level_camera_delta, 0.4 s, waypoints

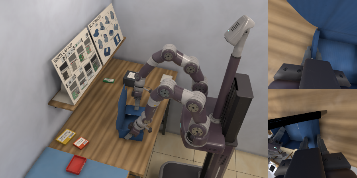R 77 1297 1416, -6 91 -40, 16 41 90, 32. L 16 1350 1194, -50 87 7, 17 1 99, 14. Base. Camera 2174, 3 62 78, 100 -4 0

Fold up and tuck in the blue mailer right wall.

R498517496533501501499 L500503500500500501497 B500500500
